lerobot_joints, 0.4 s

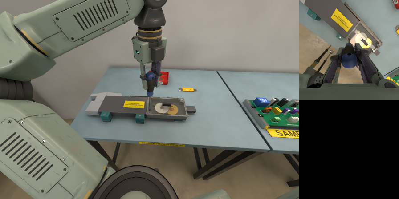R joints -48 120 56 110 49 106 -97, 548 -120 218, 0 0 -100, 33 -94 0, 31. Torso joints 586. Base. Head -17 45. Camera 234 -24 458, 68 -21 -71, -29 -96 0
{"j1.pos": -48.1, "j2.pos": 119.8, "j3.pos": 56.2, "j4.pos": 110.3, "j5.pos": 48.6, "j6.pos": 106.1, "j7.pos": -97.2, "grip.pos": 25, "t1.pos": 586.5, "forward.pos": 0.0, "left.pos": 0.0, "turn_left.pos": 0.0, "pan.pos": -17.0, "tilt.pos": 45.0}

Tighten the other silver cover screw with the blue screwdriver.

{"j1.pos": -47.6, "j2.pos": 118.8, "j3.pos": 55.9, "j4.pos": 110.7, "j5.pos": 49.3, "j6.pos": 106.7, "j7.pos": -127.0, "grip.pos": 0, "t1.pos": 586.1, "forward.pos": 0.1, "left.pos": -0.1, "turn_left.pos": 0.0, "pan.pos": -16.9, "tilt.pos": 45.0}
